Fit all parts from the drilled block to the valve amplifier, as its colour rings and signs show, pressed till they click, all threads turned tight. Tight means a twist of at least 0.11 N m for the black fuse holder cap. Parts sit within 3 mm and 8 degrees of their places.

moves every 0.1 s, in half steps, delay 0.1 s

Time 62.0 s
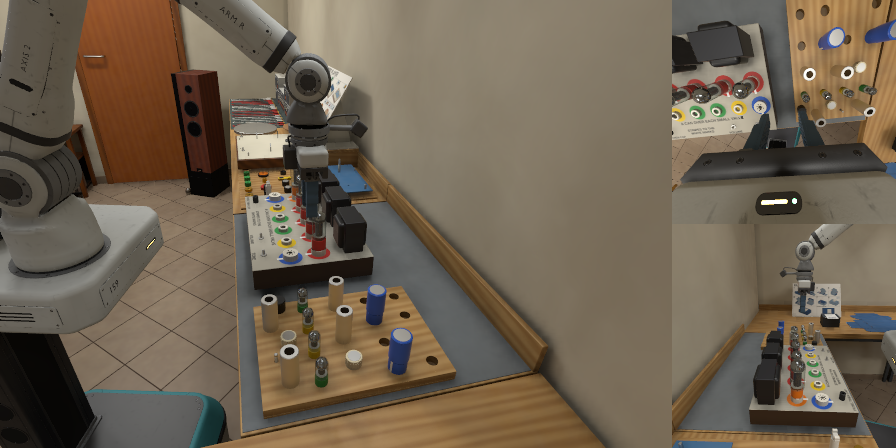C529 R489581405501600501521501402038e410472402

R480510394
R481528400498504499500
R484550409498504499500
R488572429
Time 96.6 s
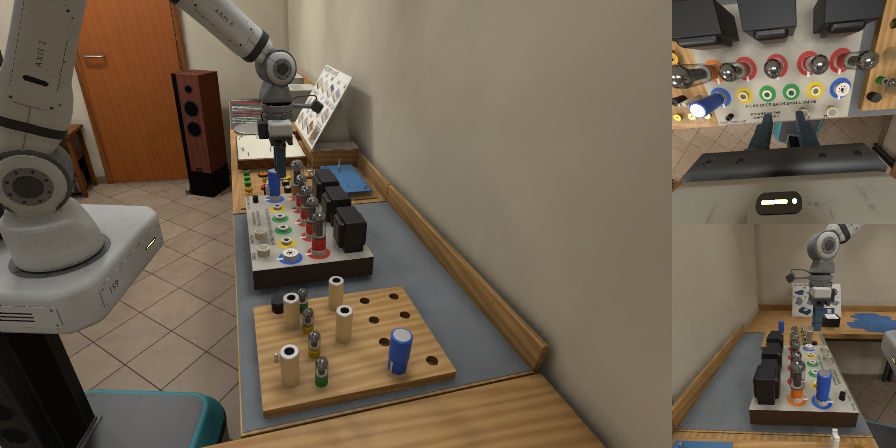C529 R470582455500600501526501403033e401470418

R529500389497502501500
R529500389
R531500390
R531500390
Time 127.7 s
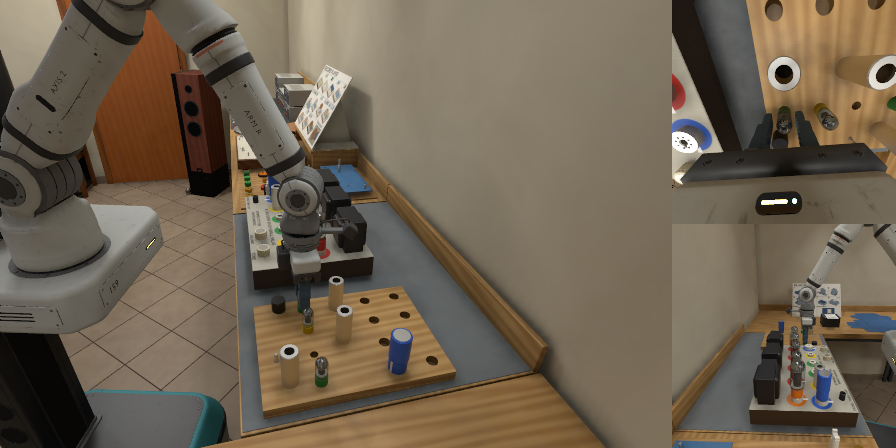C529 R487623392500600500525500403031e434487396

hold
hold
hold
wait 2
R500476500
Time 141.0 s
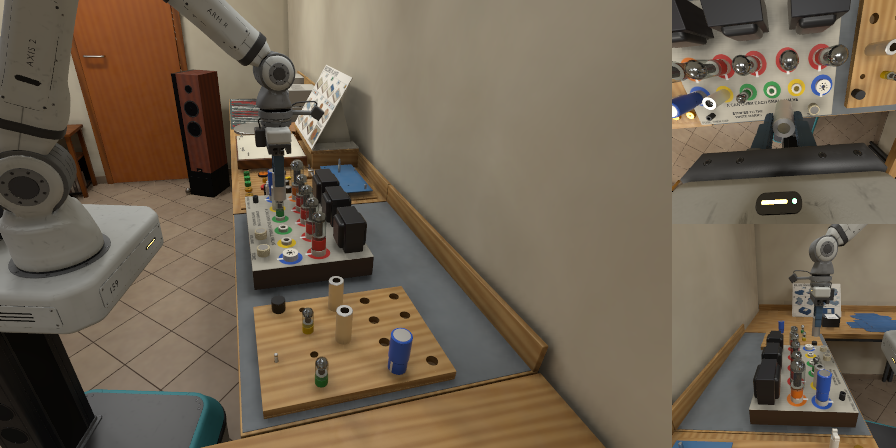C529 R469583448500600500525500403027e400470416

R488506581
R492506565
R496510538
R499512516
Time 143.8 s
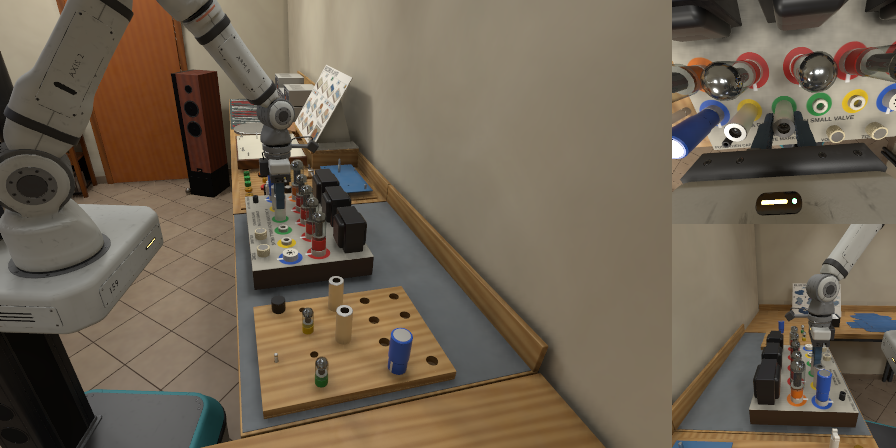C529 R466608468500600500525500403027e414480432

R500528500
R502528501
R502528501
hold
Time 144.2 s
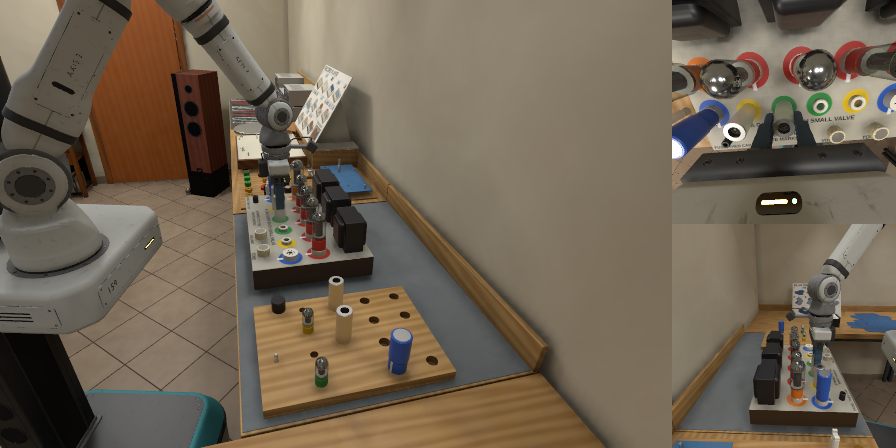C529 R466609468501600500525500403027e415480433

hold
R502512501
R502500501
R502496501
hold
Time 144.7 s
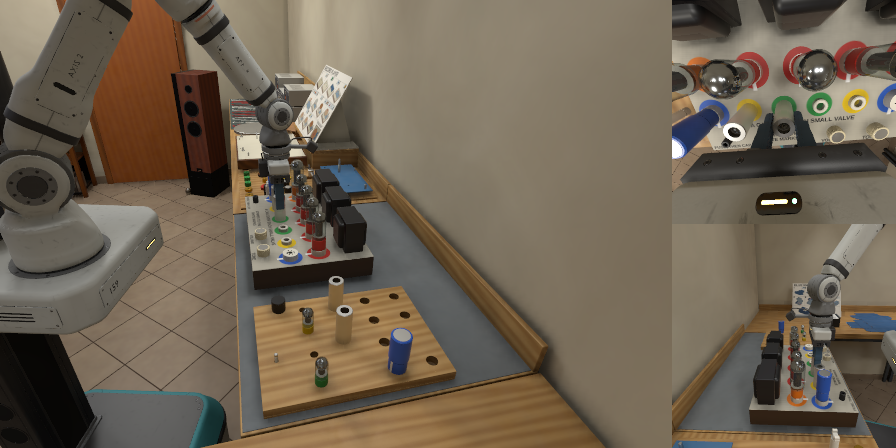C529 R466609468501600500525500403027e414480432

hold
R500500500500500500500
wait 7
R500500500500500500512
hold
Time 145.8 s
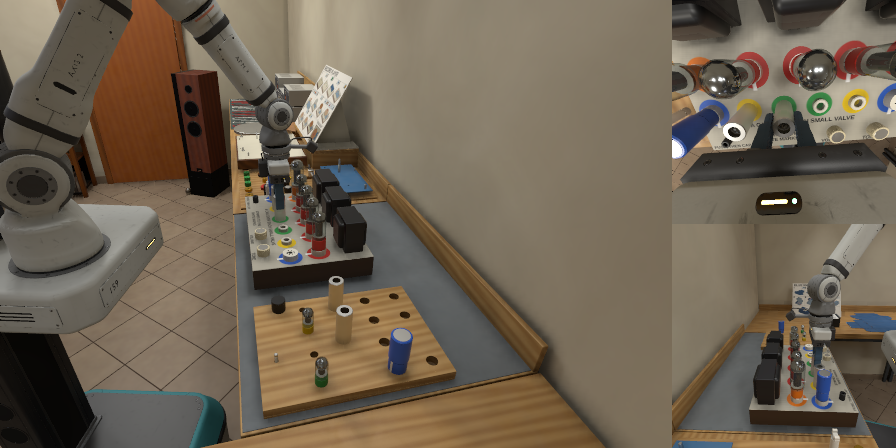C529 R465609468501600500525500403027e414480432

hold
hold
hold
hold
R500476500499500502500
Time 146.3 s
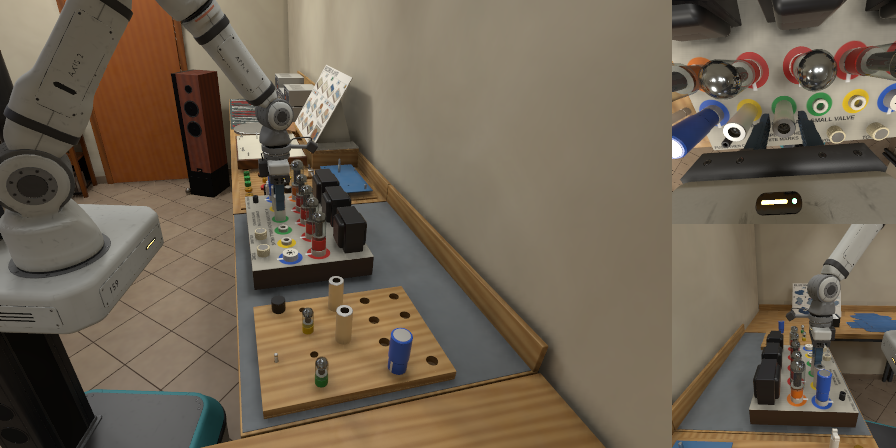C529 R466609468501600500525500403039e414480432

R500450500
R501424498
R503416488
R512426457
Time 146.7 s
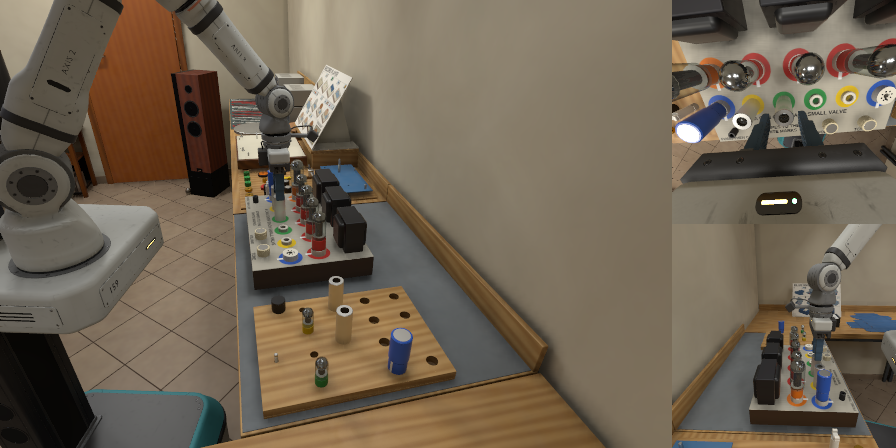C529 R466599468500600500525500403039e409476429

R519446426
R524470405
R527488397500500500493
R528498395
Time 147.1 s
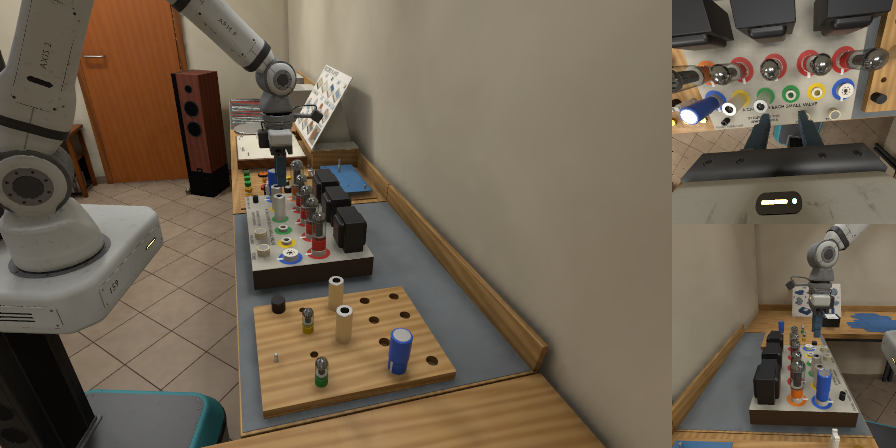C529 R469587454500600500525500403039e404472419

R529500394
R529500394
R528500395
R528502395
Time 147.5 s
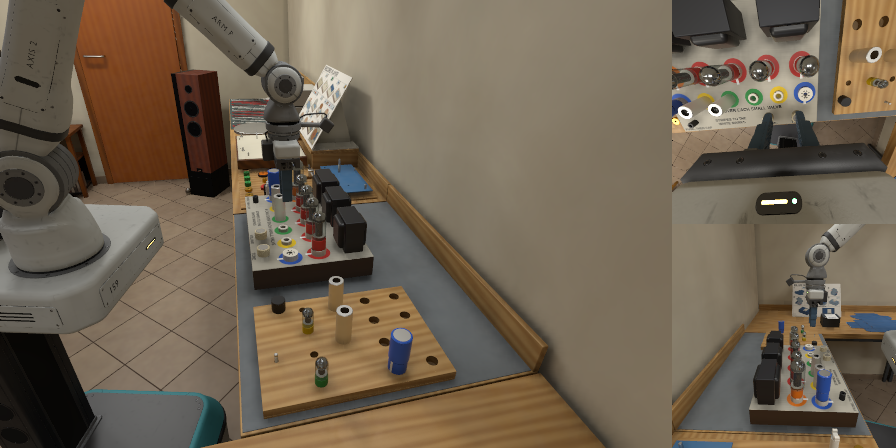C529 R476587432500600501525501403032e404471411

R528502395
R528500395
R528500395
R529500394
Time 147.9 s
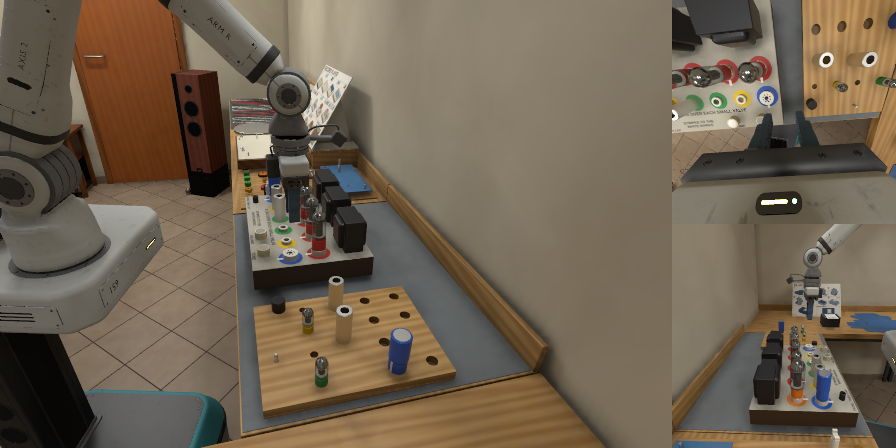C529 R482587410500600501525501403032e407471404

R529502394
R529504397
R528508395
R528514395
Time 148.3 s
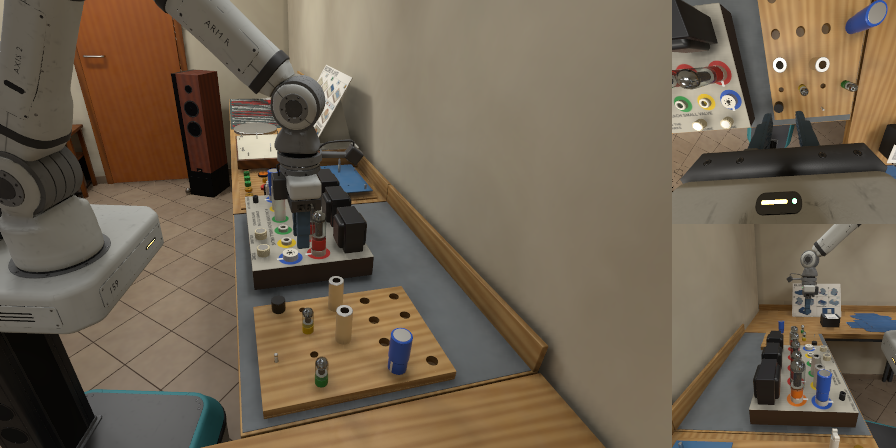C529 R488587387500600501525500403032e412474396

R528522398
R528532403
R527542407
R522556418
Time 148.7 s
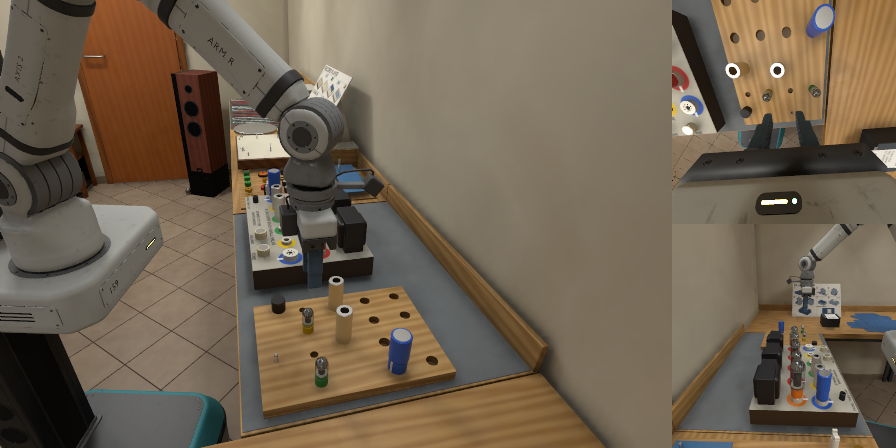C529 R494592365500600500525500403032e420479386

R518566435
R511566459
R506558480
R503540492
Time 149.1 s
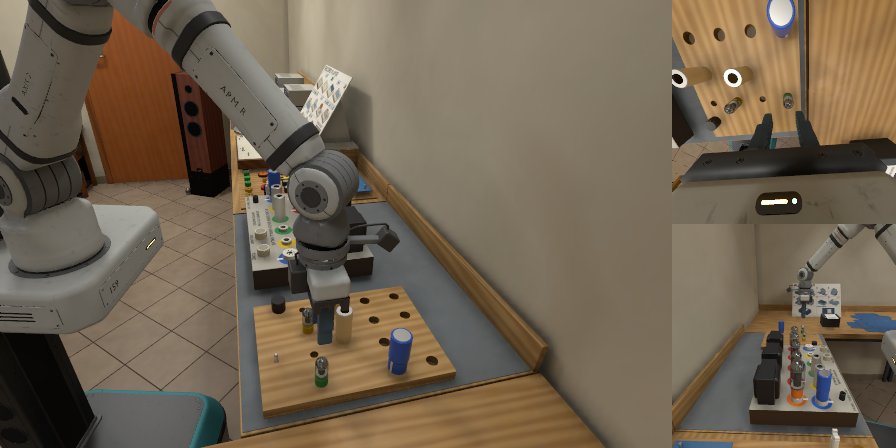C529 R498605351500600500525500403032e429487377

R499522497
R498510499
R500502500
hold
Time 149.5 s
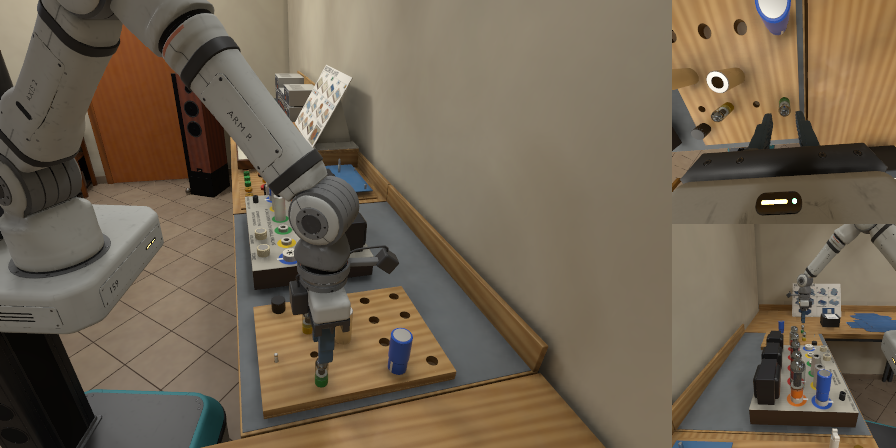C529 R498611350500600500525500403032e432490376

hold
hold
R498514499
R498530496
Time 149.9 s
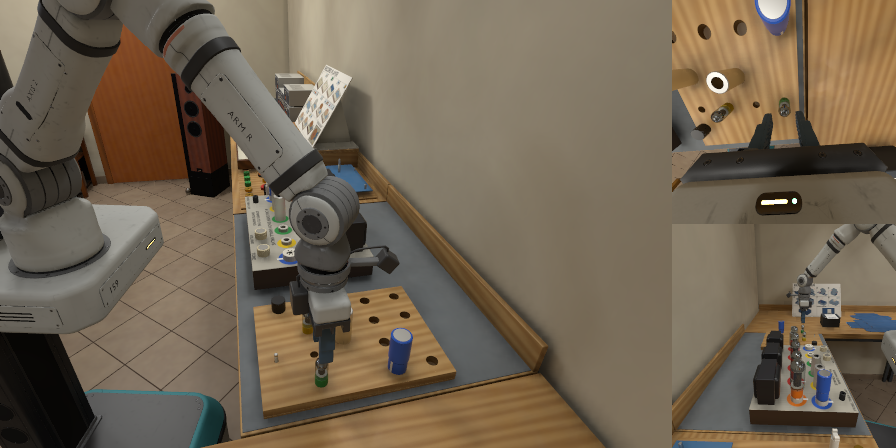C529 R498611350501600500525500403032e432490376

R499542497
R500546500
R499540502
R500530500
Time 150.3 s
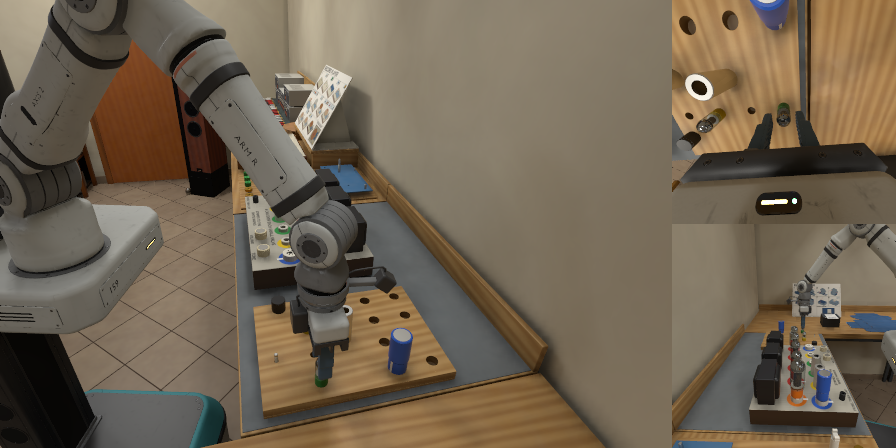C529 R498620349500600500525500403032e436494374

R500514500500500500500
R500504500
hold
R500500500500500500467
hold
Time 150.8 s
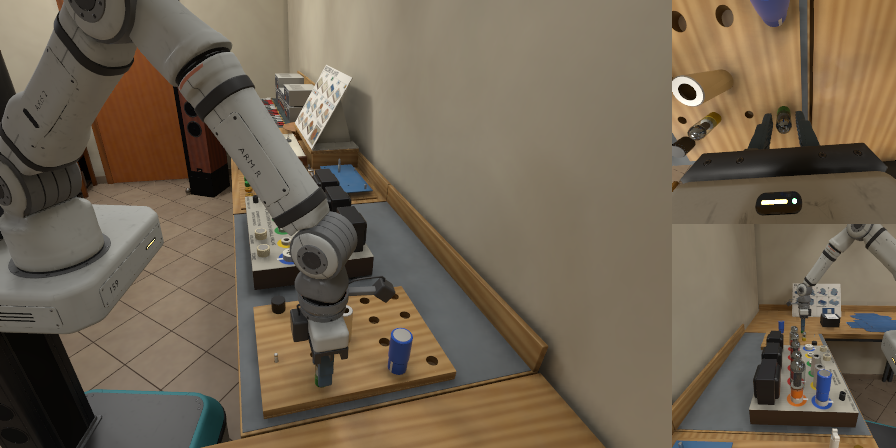C529 R498623349500600500525500403032e438496373

hold
hold
hold
hold
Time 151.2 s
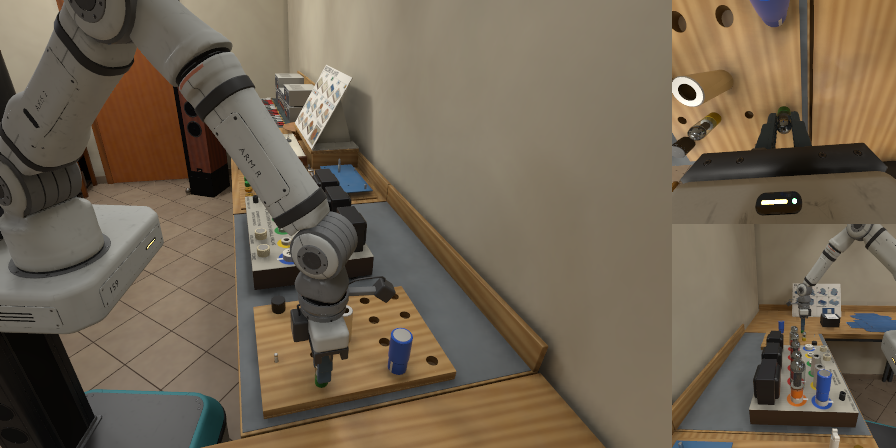C529 R498623349500600500525500403019e438496373

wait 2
R500474500
R499448502
R494426515
R489418534
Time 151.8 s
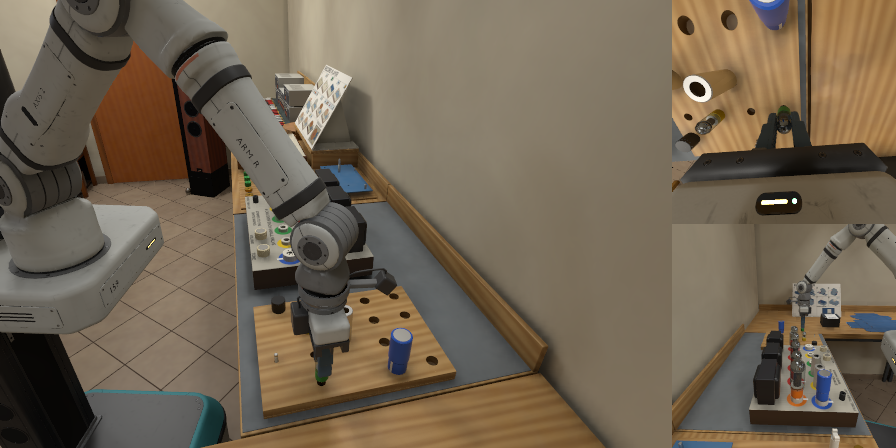C529 R498618350500600500525500403019e435493374

R482426563
R476444588
R472462602
R471474606
